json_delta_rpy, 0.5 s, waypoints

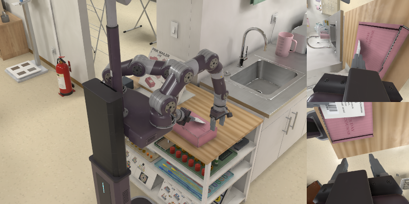R 452 -238 153, -1 0 -100, 100 -5 -1, 66. L 413 -81 138, 82 -6 -57, -57 4 -82, 0. Base. Camera -870 -1142 1393, 56 61 -57, 73 -68 -1

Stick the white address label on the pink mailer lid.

{"right": {"position": {"x": -0.2, "y": 0.1, "z": 0.0}, "rotation": {"roll": -0.1, "pitch": 0.0, "yaw": 0.0}}, "left": {"position": {"x": -11.4, "y": 1.5, "z": -38.7}, "rotation": {"roll": -0.1, "pitch": 0.1, "yaw": -0.1}}, "base": {"forward": 0.1, "left": 0.1, "turn_left": 0.0}}
